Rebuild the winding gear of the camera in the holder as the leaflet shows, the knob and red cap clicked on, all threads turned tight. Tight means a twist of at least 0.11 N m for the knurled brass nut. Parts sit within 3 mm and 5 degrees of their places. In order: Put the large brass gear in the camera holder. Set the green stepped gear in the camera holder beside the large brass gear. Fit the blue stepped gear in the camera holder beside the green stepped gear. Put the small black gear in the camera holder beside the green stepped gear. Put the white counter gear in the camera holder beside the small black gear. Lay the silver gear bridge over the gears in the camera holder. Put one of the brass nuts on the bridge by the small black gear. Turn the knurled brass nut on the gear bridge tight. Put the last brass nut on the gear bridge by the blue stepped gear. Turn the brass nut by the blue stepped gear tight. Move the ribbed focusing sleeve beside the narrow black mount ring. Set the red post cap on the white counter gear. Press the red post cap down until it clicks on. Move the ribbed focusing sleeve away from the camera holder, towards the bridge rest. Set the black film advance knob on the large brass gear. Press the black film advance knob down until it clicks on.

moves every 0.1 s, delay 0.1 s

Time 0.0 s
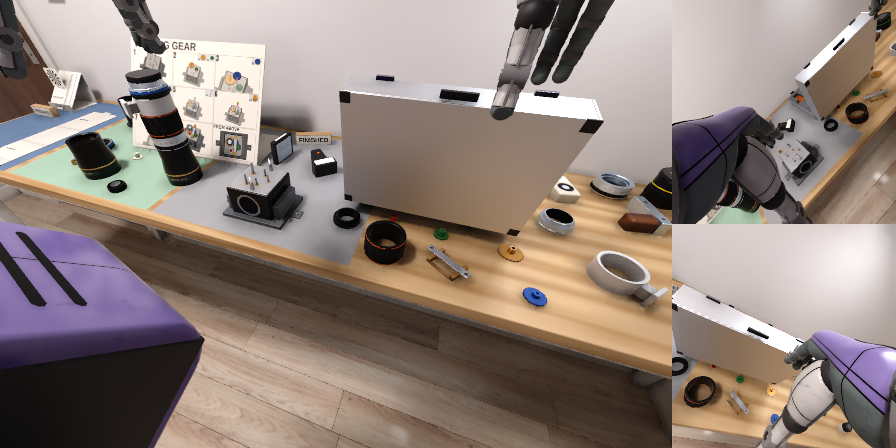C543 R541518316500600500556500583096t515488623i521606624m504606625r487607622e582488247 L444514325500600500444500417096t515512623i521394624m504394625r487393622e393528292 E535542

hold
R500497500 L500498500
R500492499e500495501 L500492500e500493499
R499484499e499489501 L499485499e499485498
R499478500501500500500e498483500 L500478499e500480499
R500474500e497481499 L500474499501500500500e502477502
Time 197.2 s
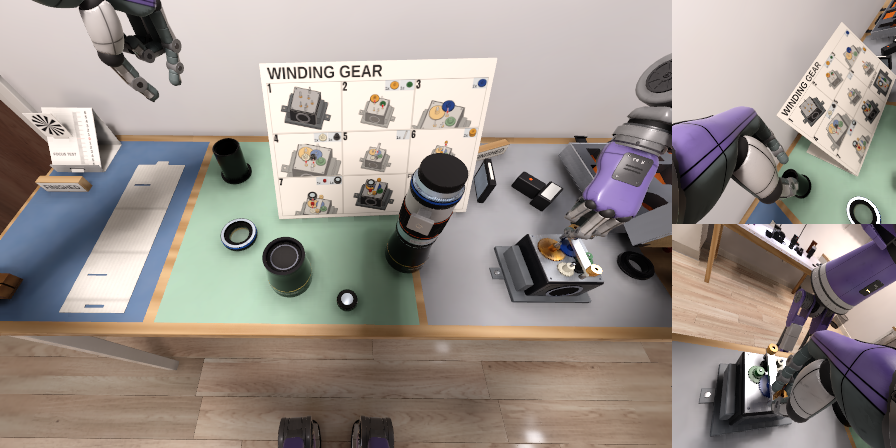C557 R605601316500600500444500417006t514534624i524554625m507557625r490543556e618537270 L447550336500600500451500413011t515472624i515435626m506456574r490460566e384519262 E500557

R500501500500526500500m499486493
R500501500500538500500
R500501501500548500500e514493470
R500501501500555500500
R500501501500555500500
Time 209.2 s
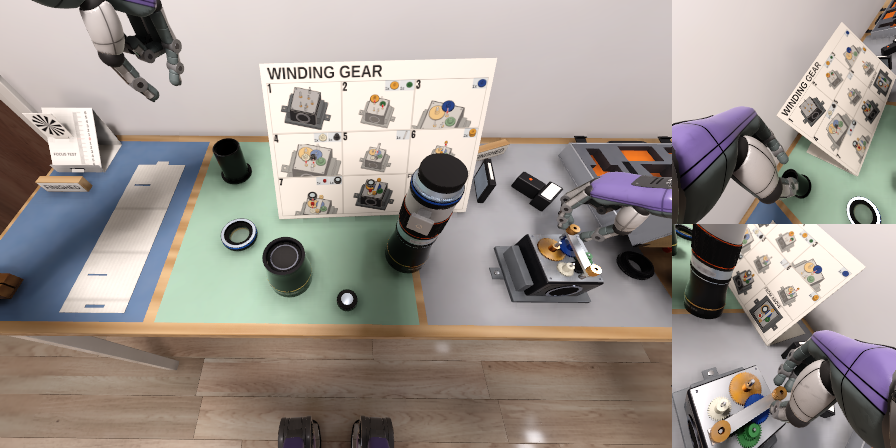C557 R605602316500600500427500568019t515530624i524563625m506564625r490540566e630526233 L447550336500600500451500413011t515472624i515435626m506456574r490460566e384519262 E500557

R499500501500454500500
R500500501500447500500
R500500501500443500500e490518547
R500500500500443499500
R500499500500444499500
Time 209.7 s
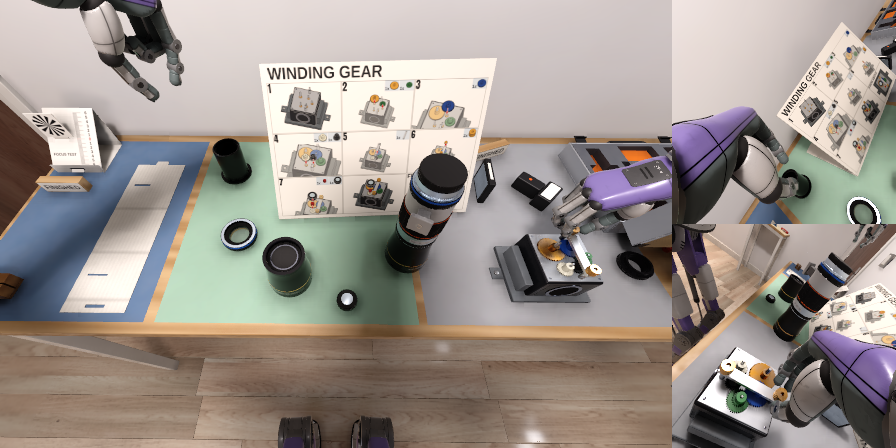C557 R605602317499600501401499485019t515530624i524563625m506564625r490540566e625536254 L447550336500600500451500413011t515472624i515435626m506456574r490460566e384519262 E500557

R500501499499443499500
R501501501500444499500e482505538
R501501501500445499500
R500500501500452498500
R500500500500465498500
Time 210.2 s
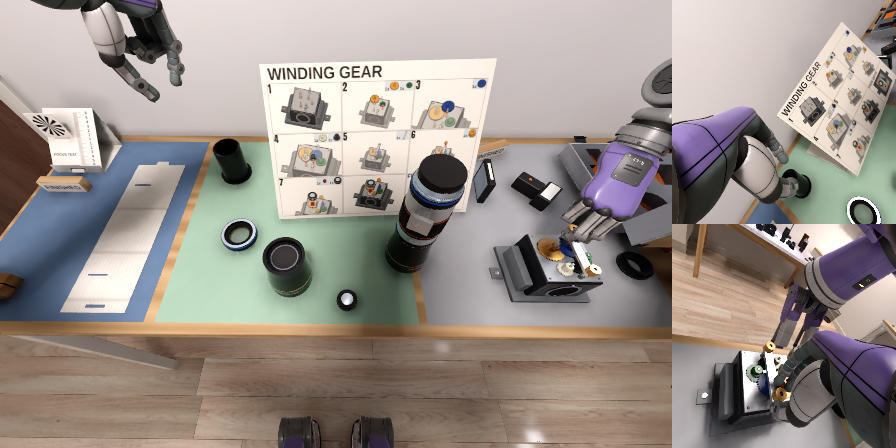C557 R605602317499600500465500406019t515530624i524563625m506564625r490540566e617539271 L447550336500600500451500413011t515472624i515435626m506456574r490460566e384519262 E500557

R501500500500481498500
hold
hold
R500500500500500500500
hold
Ri499499500m500498500
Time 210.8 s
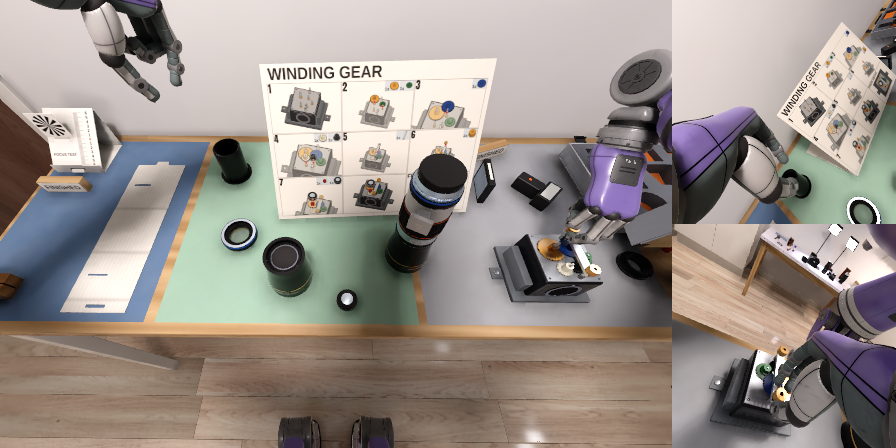C557 R605602317500600500475500403019t515530624i524563625m506564625r490540566e616539272 L447550336500600500451500413011t515472624i515435626m506456574r490460566e384519262 E500557

R500501500500501500500t500503500i499496500m500495500
R500501500500502500500
R500500500500503500500t500503500i500496500m500495500
R501500500500505500500t500503500i500496500m500495500
R501500500500513500500i500496500m500497500
R500500500500524500500t500499500i501500500m500499499
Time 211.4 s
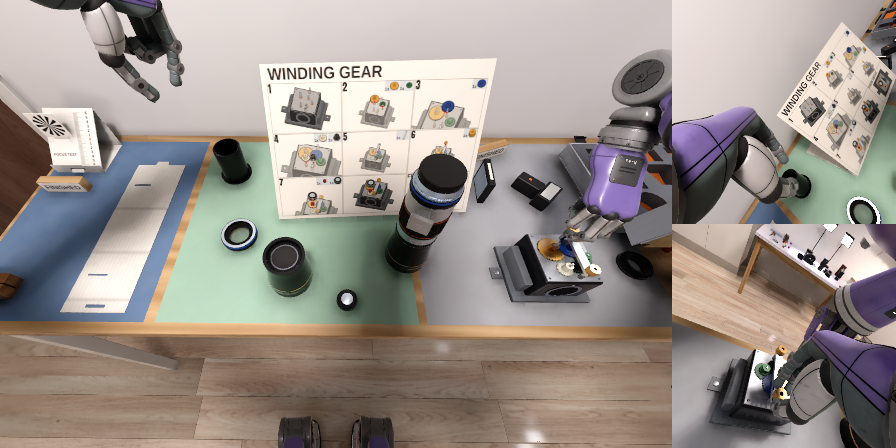C557 R605602317500600500468500405010t515533624i524558625m506558626r490540566e617539272 L447550336500600500451500413011t515472624i515435626m506456574r490460566e384519262 E500557

R500500500500538500500t501507498i499497499m499495498r500500499
R500501500500549500500t502516494i498494497m499491495r500500497e513495477
R501500500500555500500t503522492i498490496m499489495
R500500499500558500500r500500497
R500499499501558500500i498490496m500490495r500500497
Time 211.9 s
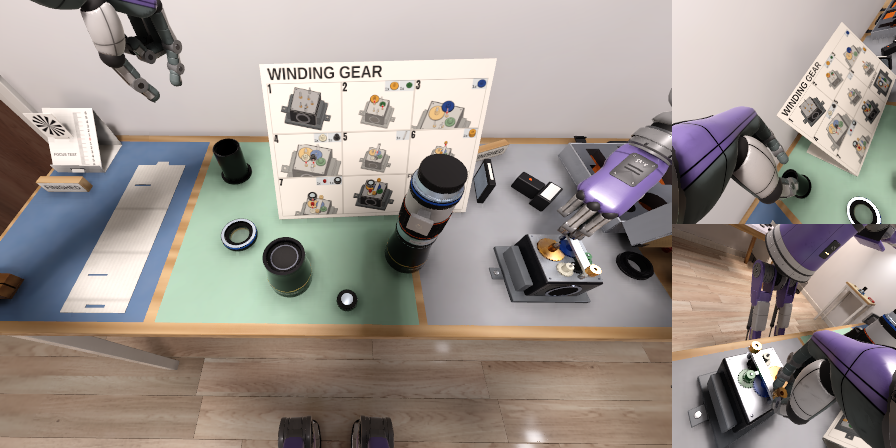C557 R605602317501600499409500459007t515535623i524557625m506556625r490540563e624537258 L447550336500600500451500413011t515472624i515435626m506456574r490460566e384519262 E500557

R500499499501556501500
R500499499500557501500r500500497
R500499499500556500500
R500499499501549500500r500501497
R499500499501541500500
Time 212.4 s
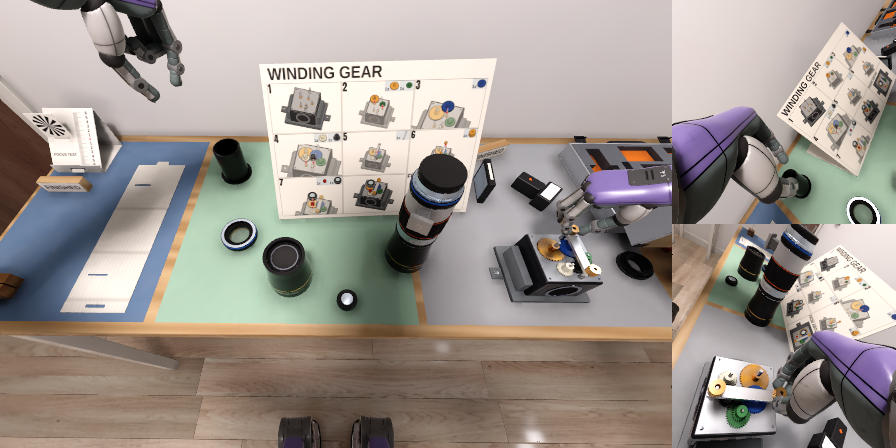C557 R605602317500600499424501564007t515535623i524558625m506556625r490541558e629528235 L447550336500600500451500413011t515472624i515435626m506456574r490460566e384519262 E500557

R499500499500538500500e501489479
R499500499500534500500t503519493i498489496r500501499
R499499499500531501500
R499500499500529501500
R499500500500529500500r500501499
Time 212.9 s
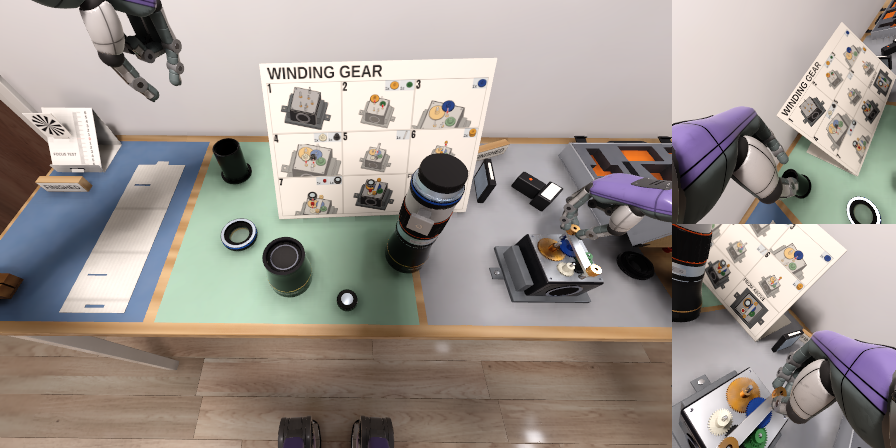C557 R605602316499600499476500597007t515535623i524557625m506556625r490542557e629523228 L447550336500600500451500413011t515472624i515435626m506456574r490460566e384519262 E500557

R498500500500531500500
R498500500500534500500
R499499500500536500500
R499500501500542500500
R499500501500550500500
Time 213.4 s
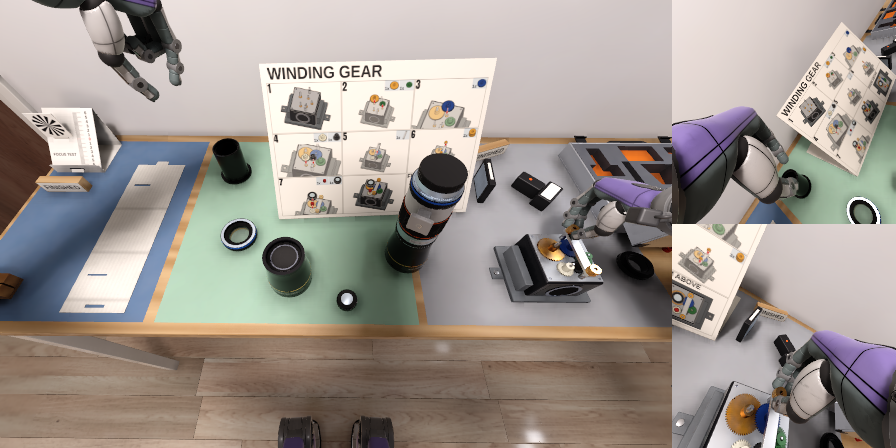C557 R605602316499600500541501591007t515535624i524557625m506556625r490543556e630526232 L447550336500600500451500413011t515472624i515435626m506456574r490460566e384519262 E500557

R499499501500555500500
R499499501500557499500e492524549
R500499501500558499500
R500499502499556499500
R500499501499548500500
